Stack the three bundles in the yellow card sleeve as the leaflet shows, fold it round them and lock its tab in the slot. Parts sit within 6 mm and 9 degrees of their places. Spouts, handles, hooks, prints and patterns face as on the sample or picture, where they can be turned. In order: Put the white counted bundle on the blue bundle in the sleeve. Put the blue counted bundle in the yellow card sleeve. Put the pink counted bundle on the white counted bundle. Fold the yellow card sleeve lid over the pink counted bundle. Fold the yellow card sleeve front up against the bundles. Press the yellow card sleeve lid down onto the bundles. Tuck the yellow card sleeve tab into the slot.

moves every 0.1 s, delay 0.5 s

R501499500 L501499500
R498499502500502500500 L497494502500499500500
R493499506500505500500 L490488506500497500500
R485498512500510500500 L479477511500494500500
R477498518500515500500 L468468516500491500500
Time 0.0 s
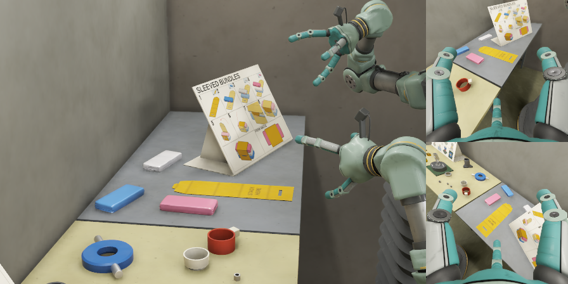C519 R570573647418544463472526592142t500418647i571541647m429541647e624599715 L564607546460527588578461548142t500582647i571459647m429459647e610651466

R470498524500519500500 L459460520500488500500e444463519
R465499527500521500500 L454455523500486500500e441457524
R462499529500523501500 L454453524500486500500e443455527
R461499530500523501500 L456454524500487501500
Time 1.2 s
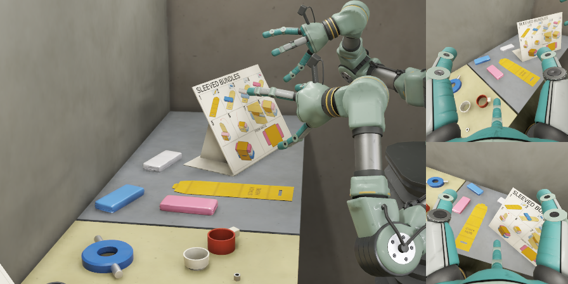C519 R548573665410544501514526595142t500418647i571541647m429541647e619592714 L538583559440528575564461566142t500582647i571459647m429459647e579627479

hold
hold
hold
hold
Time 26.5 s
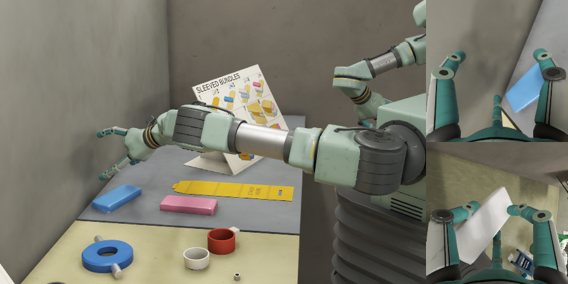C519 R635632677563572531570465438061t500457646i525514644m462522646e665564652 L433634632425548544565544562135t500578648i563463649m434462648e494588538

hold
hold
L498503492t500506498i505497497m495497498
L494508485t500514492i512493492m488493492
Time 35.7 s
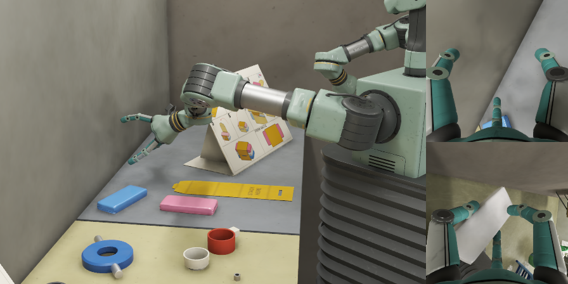C519 R631632740561572534574465442061t500456647i525514644m462522646e662564717 L443640674419549532555544571141t500579647i568461647m431461647e498578592

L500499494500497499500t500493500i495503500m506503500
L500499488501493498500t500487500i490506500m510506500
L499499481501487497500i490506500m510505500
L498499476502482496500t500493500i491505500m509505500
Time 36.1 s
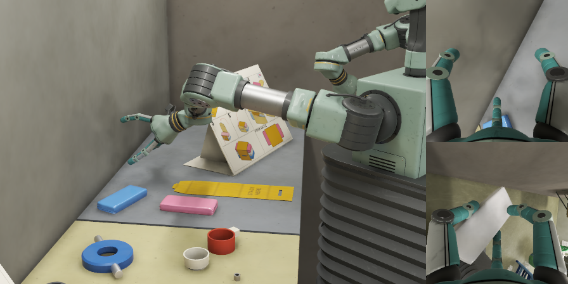C519 R631632740561572534574465442061t500456647i525514644m462522646e662564717 L443640673419549532555544571141t500579647i568461647m431461647e498578592

L498500472502479496500t500496500i491505500m509505500
L497500469502477495500t500496500i492505500m509505500
L497500467501476495500t500494500i497502500m503502500
L496500466501475494500t500495500
L496501466501475494500t500500501i495503500m505503500
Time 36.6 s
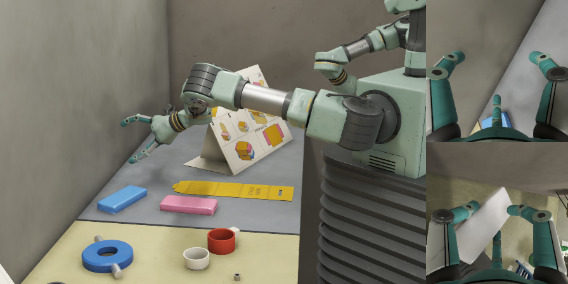C519 R631632740561572534574465442061t500456647i525514644m462522646e662564717 L443641671418550528551543575119t500567647i558466647m441466647e498577592

L496501466502475494500t500501500i498501500m502501500
L496501466502475495500i500500499m500500499
L496500466502475495500t500494500i496502500m504503500
L496500466502475495500t500496500i501499500m499500500
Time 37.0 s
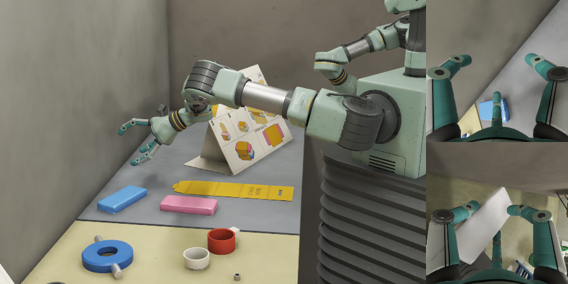C519 R631632740561572534574465442061t500456647i525514644m462522646e662564717 L442641661416554510534539586102t500561647i550471647m450471647e499576593

L496500466502475494500t500496500i497502500m504502500
L496501466502475494500t500500499i502499500m498499500
L496501466502475494500
L496500466502475494500
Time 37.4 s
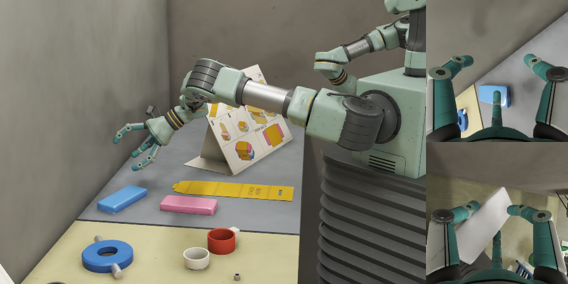C519 R631632740561572534574465442061t500456647i525514644m462522646e662564717 L440642651420559488513536593098t500560647i548473647m452472647e500575595

L496500466502475495500
L496500466502475495500
L496501466501475495500
L496504468501477495500
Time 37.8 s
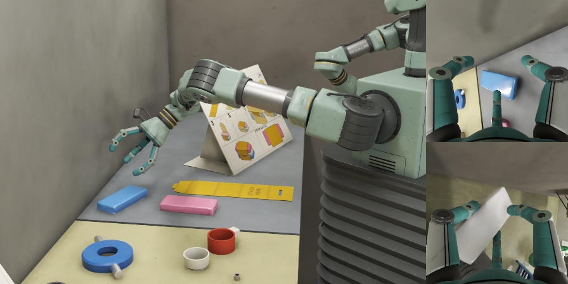C519 R631632740561572534574465442061t500456647i525514644m462522646e662564717 L439642640430564469489534594092t500555647i546473647m454474647e500576596

L496509471501479495500e502528509
L497515478501485496500
L499519484501490498500
L500516490
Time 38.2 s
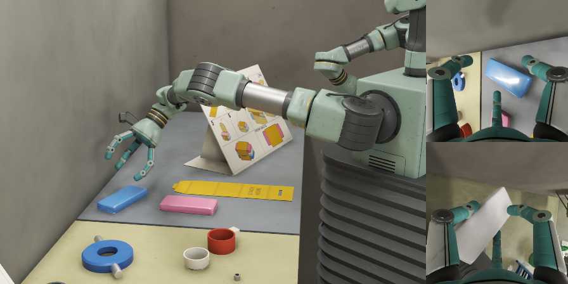C519 R631632740561572534574465442061t500456647i525514644m462522646e662564717 L438643629444569453466533588095t500556646i548472647m452473647e500578596

hold
hold
hold
L502499498
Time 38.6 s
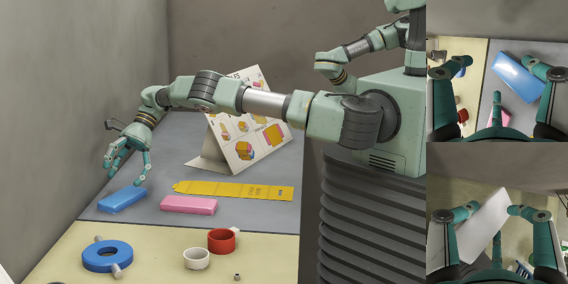C519 R631632740561572534574465442061t500456647i525514644m462522646e662563717 L437646620461572443449534579096t500556646i548472647m452472647e500584598

hold
hold
hold
hold
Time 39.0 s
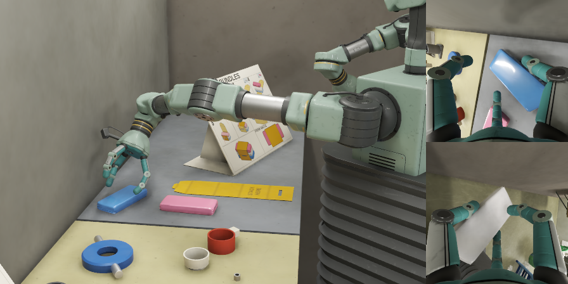C519 R631632740561572534574465442061t500456647i525514644m462522646e662563717 L436650618464572441445534576096t500556646i548472647m452472647e500588598

hold
hold
L502498498
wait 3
L502508498
L501517498
L501524498
L501525497
L502517498
hold
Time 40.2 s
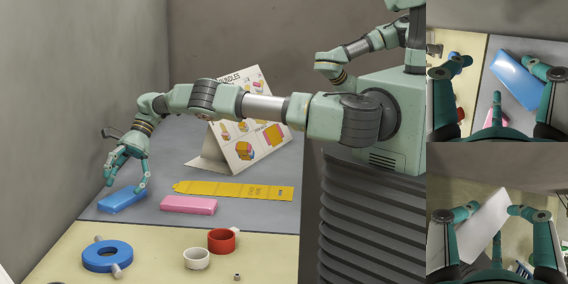C519 R631632740561572534574465442061t500456647i525514644m462522646e662563717 L436650618463572441445534576096t500556646i548472647m452472647e500588598

L502502498
Lt500495501i497502500m503502500
Lt500487501i490506500m510506500
Lt500488500i490506500m510507500
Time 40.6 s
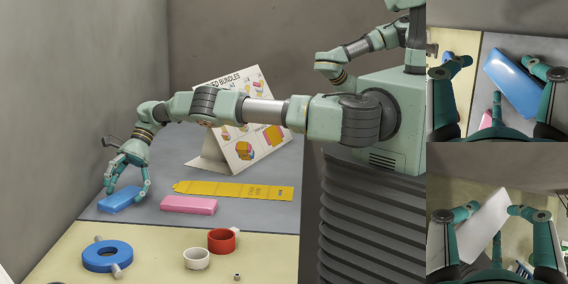C519 R631632740561572534574465442061t500456647i525514644m462522646e662563717 L436657618464572441445535576096t500556646i548472647m452472647e501593599

Lt500489500i490506500m510506500
Lt500499500i498501500m501501500
Lt500497499i496502499m505504499
Lt500494498i493504498m509507498
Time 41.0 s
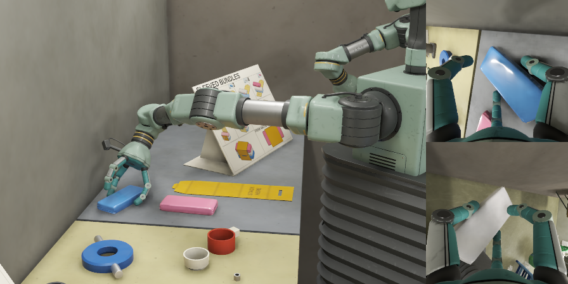C519 R631632740561572534574465442061t500456647i525514644m462522646e662563717 L436659618463572441445534576091t500553647i546473647m454473647e501594599

Lt500493498i492504498m510507498
Lt500489498i491505498m513509497
Lt500488499
Lm511511497
hold
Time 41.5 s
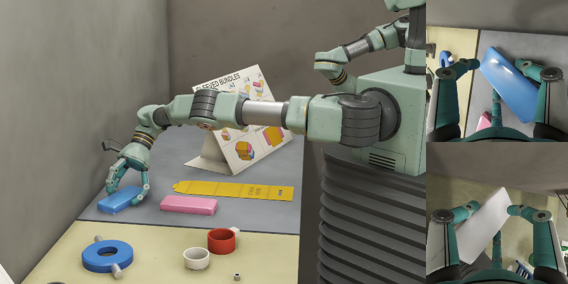C519 R631632740561572534574465442061t500456647i525514644m462522646e662563717 L436659618463572441445534576072t500544647i537479647m461477647e501594599

Lt500490498m510513497
hold
Lm509514497
L502492499
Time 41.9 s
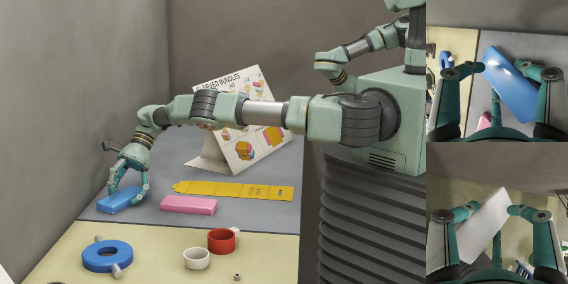C519 R631632740561572534574465442061t500456647i525514644m462522646e662563717 L436659617463572441445534576062t500543646i527484644m465475646e501594599

L502483499
L502469499
L503455498500502500500
L505443498500505500500
L507436499500510500500
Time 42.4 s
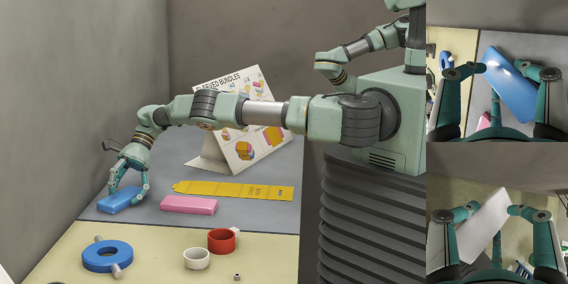C519 R631632740561572534574465442061t500456647i525514644m462522646e662563717 L436659618463572441445534576061t500542647i526485644m464476646e501594599

L509436499500514499500
L511441499500518499500m509514497
L511451499500517500500
L509462499500515500500
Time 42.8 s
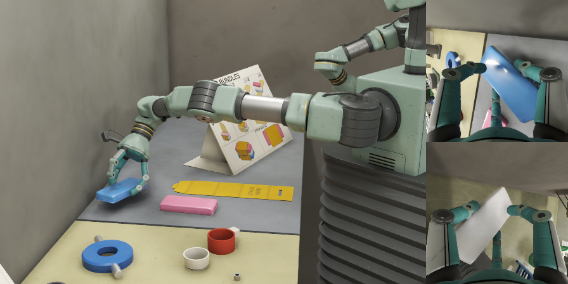C519 R631632740561572534574465442061t500456647i525514644m462522646e662563717 L436652618463572441446535577061t500543647i526485644m464476646e500589598

L507474499500510500500
L504485500500506500500
hold
hold
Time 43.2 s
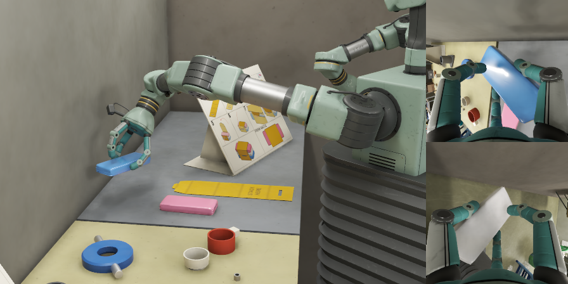C519 R631632740561572534574465442061t500456647i525514644m462522646e662563717 L439631618455572448459535584061t500543647i526485644m464477646e498572589

L501498499
hold
hold
B496504498
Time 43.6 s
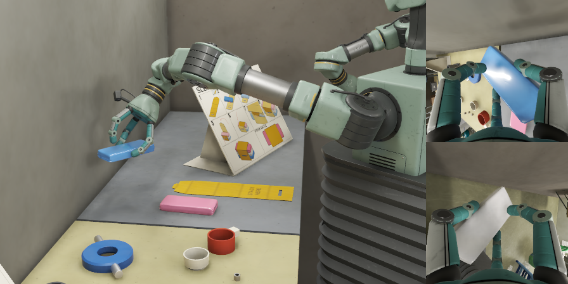C519 R631632740561572534574465442061t500456647i525514644m462522646e662563717 L440623618449572453469535588061t500543647i526485644m463477646e498564582

Lm509514498 B489512494
B480522489
B472532485
B465539481
B460546478
B457550476
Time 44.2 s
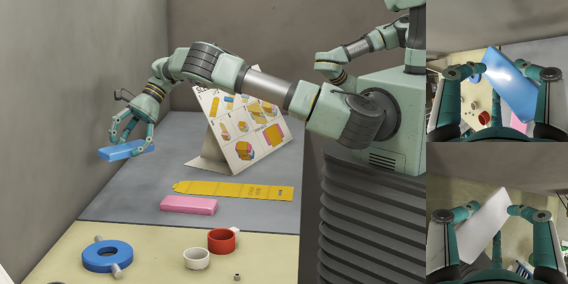C519 R631632740561572534574465442061t500456647i525514644m462522646e662563717 L440623618449572454469535588061t500543647i526485644m463477646e498563582

B455553475
B454553474
B454553475
B456550476
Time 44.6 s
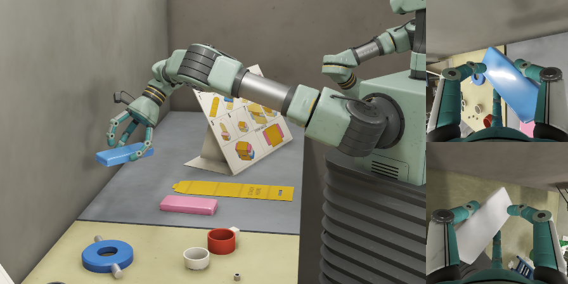C519 R637632721562572531571465438061t500456647i525514644m462522646e665563700 L440623609446572456473535590062t500543647i526485644m461478647e496563571

B460546478
B465539481
B472532485
B480523489
